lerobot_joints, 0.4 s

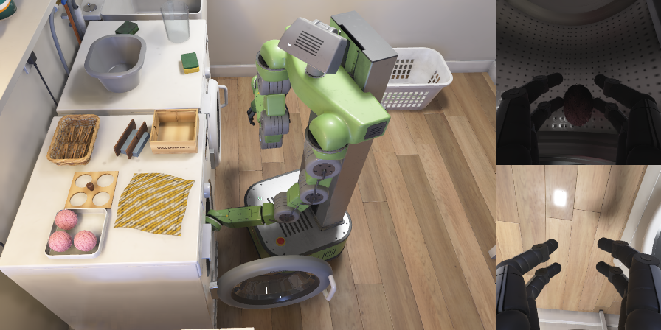R joints 104 -30 39 95 134 128 40, 9 -482 421, -1 -3 -100, 99 -17 0, 50, tips 18 -33 146, 18 33 147, -18 33 147, -18 -33 146. L joints -23 2 15 58 3 -35 106, 590 -4 323, 66 -23 -71, -33 -95 0, 40, tips 18 28 147, 18 -28 147, -18 -28 146, -18 28 146. Torso joints 353. Base. Camera 585 845 1914, -22 -57 -79, -93 36 0
{"right_j1.pos": 104.2, "right_j2.pos": -29.8, "right_j3.pos": 39.2, "right_j4.pos": 94.7, "right_j5.pos": 134.4, "right_j6.pos": 128.1, "right_j7.pos": 39.9, "right_grip.pos": 40, "right_thumb_x.pos": 18.4, "right_thumb_y.pos": -33.5, "right_thumb_z.pos": 146.4, "right_index_x.pos": 18.4, "right_index_y.pos": 32.9, "right_index_z.pos": 146.9, "right_middle_x.pos": -18.4, "right_middle_y.pos": 32.9, "right_middle_z.pos": 146.9, "right_ring_x.pos": -18.4, "right_ring_y.pos": -32.8, "right_ring_z.pos": 146.3, "left_j1.pos": -22.9, "left_j2.pos": 2.0, "left_j3.pos": 14.7, "left_j4.pos": 57.5, "left_j5.pos": 3.4, "left_j6.pos": -34.8, "left_j7.pos": 106.4, "left_grip.pos": 31, "left_thumb_x.pos": 18.1, "left_thumb_y.pos": 27.7, "left_thumb_z.pos": 146.9, "left_index_x.pos": 18.4, "left_index_y.pos": -28.0, "left_index_z.pos": 146.8, "left_middle_x.pos": -18.4, "left_middle_y.pos": -27.6, "left_middle_z.pos": 145.9, "left_ring_x.pos": -18.4, "left_ring_y.pos": 27.6, "left_ring_z.pos": 145.9, "t1.pos": 353.2, "forward.pos": 0.0, "left.pos": 0.0, "turn_left.pos": 0.0}

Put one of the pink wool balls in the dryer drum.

{"right_j1.pos": 104.3, "right_j2.pos": -29.7, "right_j3.pos": 39.2, "right_j4.pos": 94.6, "right_j5.pos": 134.5, "right_j6.pos": 128.1, "right_j7.pos": 39.9, "right_grip.pos": 40, "right_thumb_x.pos": 18.4, "right_thumb_y.pos": -33.5, "right_thumb_z.pos": 146.4, "right_index_x.pos": 18.4, "right_index_y.pos": 33.2, "right_index_z.pos": 147.0, "right_middle_x.pos": -18.4, "right_middle_y.pos": 33.3, "right_middle_z.pos": 147.0, "right_ring_x.pos": -18.4, "right_ring_y.pos": -33.5, "right_ring_z.pos": 147.0, "left_j1.pos": -24.3, "left_j2.pos": 25.1, "left_j3.pos": 0.2, "left_j4.pos": 33.4, "left_j5.pos": -10.0, "left_j6.pos": -17.6, "left_j7.pos": 112.0, "left_grip.pos": 32, "left_thumb_x.pos": 18.2, "left_thumb_y.pos": 28.0, "left_thumb_z.pos": 146.9, "left_index_x.pos": 18.4, "left_index_y.pos": -28.3, "left_index_z.pos": 146.9, "left_middle_x.pos": -18.4, "left_middle_y.pos": -18.7, "left_middle_z.pos": 144.9, "left_ring_x.pos": -18.4, "left_ring_y.pos": 18.4, "left_ring_z.pos": 143.4, "t1.pos": 353.2, "forward.pos": -0.1, "left.pos": -0.1, "turn_left.pos": 0.0}
